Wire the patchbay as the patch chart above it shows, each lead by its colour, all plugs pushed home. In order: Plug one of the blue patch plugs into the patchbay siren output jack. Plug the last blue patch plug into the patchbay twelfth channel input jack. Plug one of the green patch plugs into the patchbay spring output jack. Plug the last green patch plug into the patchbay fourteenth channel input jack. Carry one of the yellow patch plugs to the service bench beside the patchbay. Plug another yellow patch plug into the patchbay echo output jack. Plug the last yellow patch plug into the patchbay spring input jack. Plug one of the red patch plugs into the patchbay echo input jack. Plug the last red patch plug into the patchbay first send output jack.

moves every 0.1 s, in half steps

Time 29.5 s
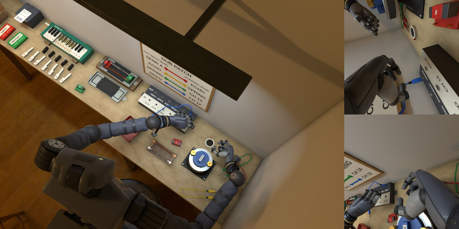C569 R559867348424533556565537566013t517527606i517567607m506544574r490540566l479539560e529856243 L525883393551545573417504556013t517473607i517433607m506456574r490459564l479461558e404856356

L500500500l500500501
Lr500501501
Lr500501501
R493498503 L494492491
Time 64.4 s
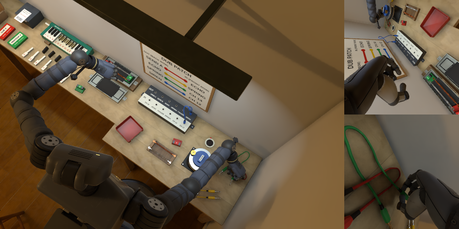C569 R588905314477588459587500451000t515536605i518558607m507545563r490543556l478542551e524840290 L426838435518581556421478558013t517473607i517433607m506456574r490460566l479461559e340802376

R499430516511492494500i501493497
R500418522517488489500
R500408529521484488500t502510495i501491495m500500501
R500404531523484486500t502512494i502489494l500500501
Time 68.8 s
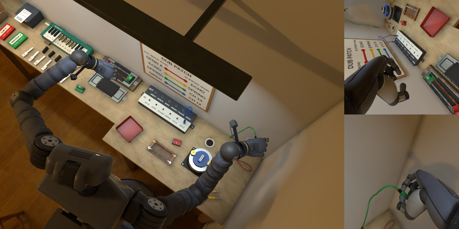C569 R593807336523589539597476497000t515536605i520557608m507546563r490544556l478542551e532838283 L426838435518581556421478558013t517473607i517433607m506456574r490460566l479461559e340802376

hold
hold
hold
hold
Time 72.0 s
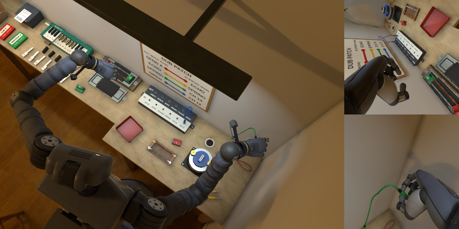C569 R593807336523589539597476497000t516536606i520557608m507546563r490544556l478542551e532838283 L426838435518581556421478558013t517473607i517433607m506456574r490460566l479461559e340802376

hold
hold
hold
hold
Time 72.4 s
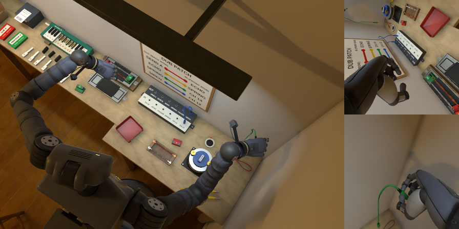C569 R593807336523589539597476497000t516536606i520557608m507546563r490544556l478542551e532838283 L426838435518581556421478558013t517473607i517433607m506456574r490460566l479461559e340802376

hold
hold
hold
hold
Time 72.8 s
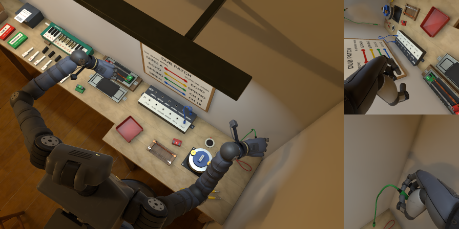C569 R593807336523589539597476497000t516536606i520557608m507546563r490544556l478542551e532838283 L426838435518581556421478558013t517473607i517433607m506456574r490460566l479461559e340802376

hold
hold
hold
hold
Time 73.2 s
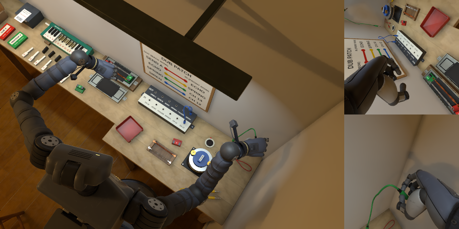C569 R593807336523589539597476497000t516536606i520557608m507546563r490544556l478542551e532838283 L426838435518581556421478558013t517473607i517433607m506456574r490460566l479461559e340802376

hold
hold
hold
hold
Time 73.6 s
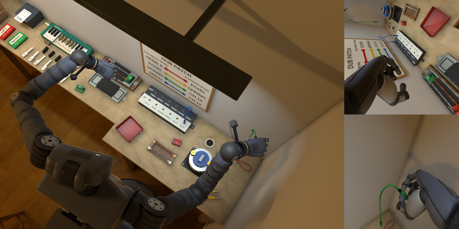C569 R593807336523589539597476497000t516536606i520557608m507546563r490544556l478542551e532838283 L426838435518581556421478558013t517473607i517433607m506456574r490460566l479461559e340802376

hold
hold
hold
hold
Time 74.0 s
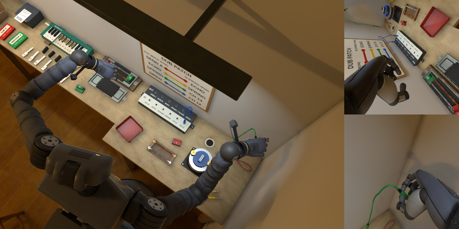C569 R593807336523589539597476497000t516536606i520557608m507546563r490544556l478542551e532838283 L426838435518581556421478558013t517473607i517433607m506456574r490460566l479461559e340802376

hold
hold
hold
hold
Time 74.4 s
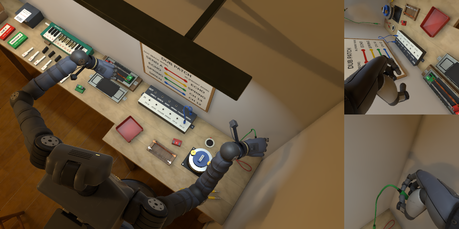C569 R593807336523589539597476497000t516536606i520557608m507546563r490544556l478542551e532838283 L426838435518581556421478558013t517473607i517433607m506456574r490460566l479461559e340802376

hold
hold
hold
hold
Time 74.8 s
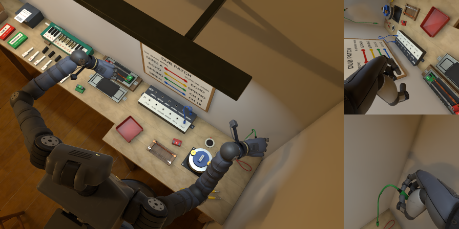C569 R593807336523589539597476497000t516536606i520557608m507546563r490544556l478542551e532838283 L426838435518581556421478558013t517473607i517433607m506456574r490460566l479461559e340802376

hold
hold
hold
hold
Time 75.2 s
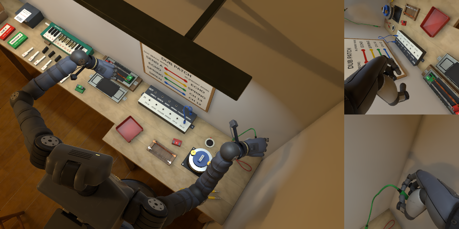C569 R593807336523589539597476497000t516536606i520557608m507546563r490544556l478542551e532838283 L426838435518581556421478558013t517473607i517433607m506456574r490460566l479461559e340802376

hold
hold
R485504515502500498500
R467510532506500499500
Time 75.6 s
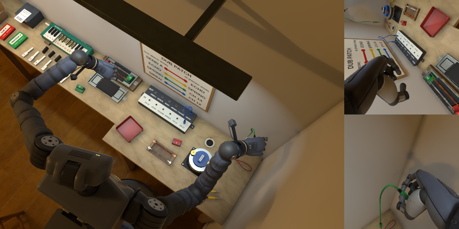C569 R591808338524589540597475497000t516536606i520557608m507546563r490544556l478542551e531838283 L426838435518581556421478558013t517473607i517433607m506456574r490460566l479461559e340802376

R446512546511500498500
R432506554513498497500
R420498553517496497500t503511495i501489493m500500499l501500500e465516509
R415490548521496498500t503506498i501493496e480512496
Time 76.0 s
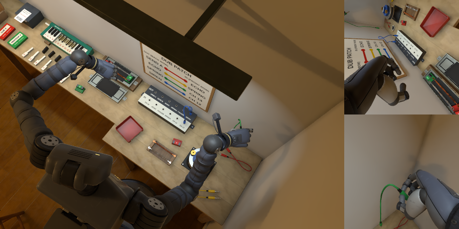C569 R576808349525583549596474496001t516536606i518557608m507546562r490544556l478542551e523842287 L426839435518581556421478558013t517473607i517433607m506456574r490460566l479461559e340802376

R412488539522494500500i501493496e493510486 L500498498
R409486535524492501500t503508496i502492495e486512489
R406488530523492498500t502511495i502490494e487512485
R405492528523492497500t502510495i502491494e482514486
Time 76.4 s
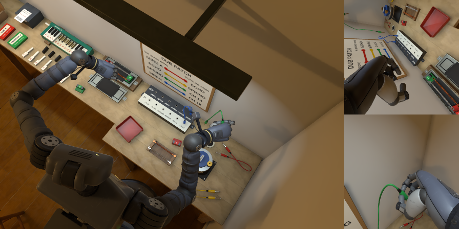C569 R559806357523575562596474496001t517535606i519557607m507545562r490544556l478542551e520844284 L426838435518581556421478558013t517473607i517433607m506456574r490460566l479461559e340802376

R405498524521496496500t502508496i501492495e489512483
R407504518517498497500t502507497i500493496e482514490
R422506511513500497500t502508497e470514498
R441506508511502498500e467514501
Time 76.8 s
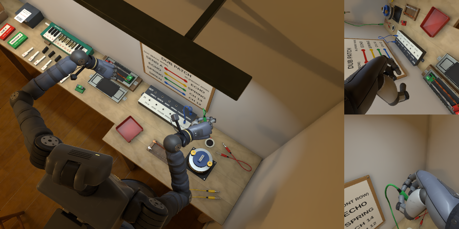C569 R540806361524565572596471493002t517535607i518557607m507545562r490544556l478542551e515848282 L426838435518581556421478558013t517473607i517433607m506456574r490460566l479461559e340802376

R469504504
R489502502
Rt501508496
Rm500500501
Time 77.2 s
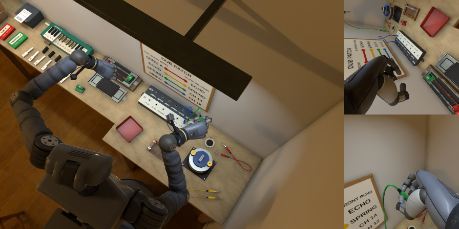C569 R536806362525563573595471492002t516535607i518557607m507545562r490544556l478542551e513848282 L426838435518581556421478558013t517473607i517433607m506456574r490460566l479461559e340802376

hold
hold
R475506501504500503500
R450512506509498504500
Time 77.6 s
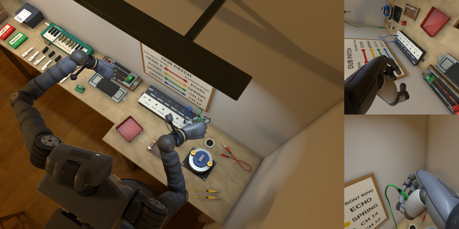C569 R532807362524563574596473492002t516535606i518557607m507546563r490544556l478542551e511849282 L426838435518581556421478558013t517473607i517433607m506456574r490460566l479461559e340802376

R424518511513498505500
R407522514515496505500e447520491
R400526520519494508500e447518487
R404530530518492510500e448514485
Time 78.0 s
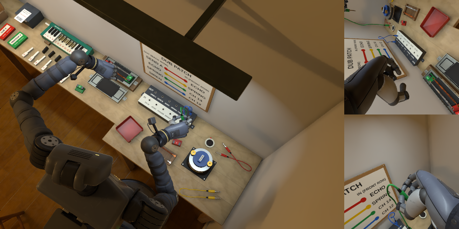C569 R515811365520555581597477492002t516535606i518557607m507546563r490544556l478542551e500853280 L426838435518581556421478558013t517473607i517433607m506456574r490460566l479461559e340802376

R412536541518490512500e452510486
R417540548518488512500e476504495
R423546556516486513500e497500504
R430552561513486515500t502510495i502492495e494500507
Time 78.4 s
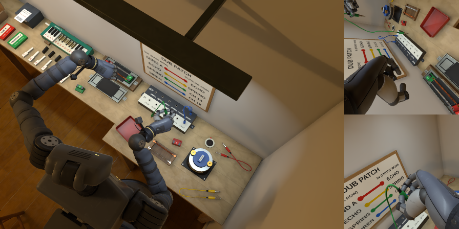C569 R497819376509546589599486497002t516535606i518557607m507546563r490544556l478542551e494854279 L426838435518581556421478558013t517473607i517433607m506456574r490460566l479461559e340802376

R436556563511486517500t502511494i502490494e480500508
R434556562509488518500t502513493i502489493e489496516
R435560560507490518500t502514493i502488493e503490527
R439564557505492515500t502515492i503486492e514486533
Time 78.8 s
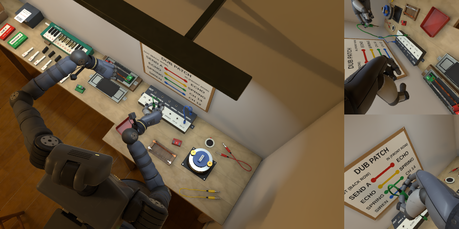C569 R480833391495539592600500505000t515536606i521557607m507546563r490544556l478542551e492853283 L426838435518581556421478558013t517473607i517433607m506456574r490460566l479461559e340802376

R447568550503492513500t503516491i503486491e519484537
R460570545502494513500e505490526
R489572536500496510500e498498508
R512570529e505500497
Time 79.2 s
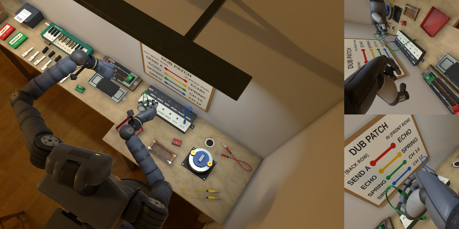C569 R474848400489537592599507509000t515536605i518557607m507546563r490544556l478542551e493851288 L426838435518581556421478558013t517473607i517433607m506456574r490460566l479461559e340802376

R544566523e524500493
R567560520e537498491
R585554521e544496493
R591548523e546492495
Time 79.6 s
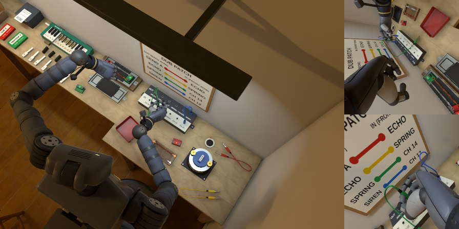C569 R486859404489537592599508509000t515536605i518557607m507546563r490544556l478542551e500851287 L426838435518581556421478558013t517473607i517433607m506456574r490460566l479461559e340802376

R591546525e543488501
R587546526e536486505
R572554527e524488513
R553558529e510490520
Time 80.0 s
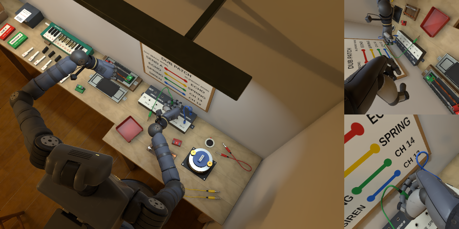C569 R505872411489537592599508509000t515536605i518557607m507546563r490544556l478542551e507848288 L426838435518581556421478558013t517473607i517433607m506456574r490460566l479461559e340802376

R537558528e497490526
R525552528e488488530
R516540522e489490526
R511526515
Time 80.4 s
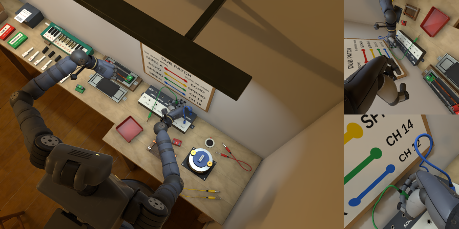C569 R511882417489537592599508509000t515536605i518557607m507546563r490544556l478542551e506846294 L426838435518581556421478558013t517473607i517433607m506456574r490460566l479461559e340802376

R505512507t504513493i503487492
Rt503508496i502491495m500500499
Rt503506497i501493496
hold
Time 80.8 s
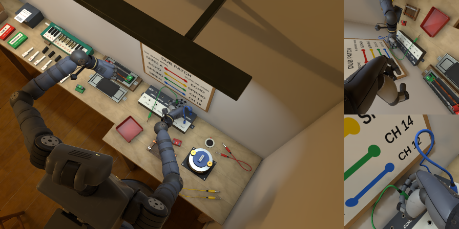C569 R511883417489537592599508509001t515535606i519557607m507546562r490544556l478542551e505845295 L426838435518581556421478558013t517473607i517433607m506456574r490460566l479461559e340802376

R500500500
L500506500
R500498500e505514497 L500514500e502516500
Re509526496 L500524500e502526500
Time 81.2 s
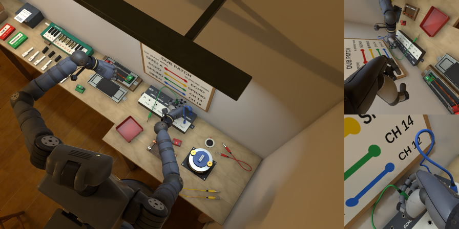C569 R511883417489537592599508509001t515535606i519557607m507545562r490544556l478542551e506846295 L426841435518581556421478558013t517473607i517433607m506456574r490460566l479461559e340803376

Re511534494 L500530498e500532500
Re511534496 L500532500e500534500
Re511534496 L500534500e500536500
Re509532498 L500532500e502532500
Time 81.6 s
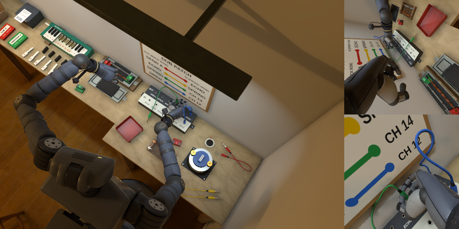C569 R511883417489537592599508509001t515535606i519557607m507545562r490544556l478542551e508853294 L426848435518581556421478558013t517473607i517433607m506456574r490460566l479461559e340810376

R500500500e507526497 L500526498e500526500
Re504518499 L500516500e500518500
L500506500
hold
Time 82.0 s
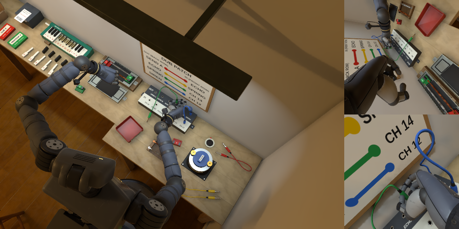C569 R511883417489537592599508509001t515535606i519557607m507545562r490544556l478542551e509858294 L426851435518581556421478558013t517473607i517433607m506456574r490460566l479461559e340814376

L500500498
hold
hold
R500506502
R502510502500500498500
